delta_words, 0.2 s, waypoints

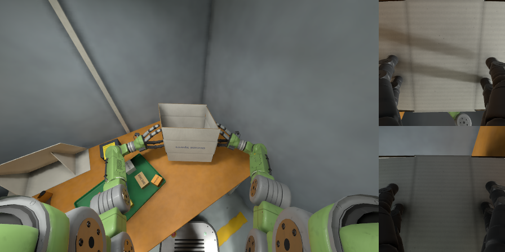R 148 603 472, -89 -1 45, -1 100 0, 126, tips 18 -74 147, 18 74 146, -18 73 147, -18 -74 147. L -172 603 457, 89 1 45, 1 -100 0, 126, tips 19 74 147, 18 -74 147, -18 -74 147, -18 74 147. Base. Head 0 48. Camera 816, 0 74 67, 100 0 0

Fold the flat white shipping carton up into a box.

R left 4 down 1 tipright 1t500500500i500499500m500499500r500510503 L right 2 up 1 tipaway 0t500500500i500500500m500513504r500497501 B505495514
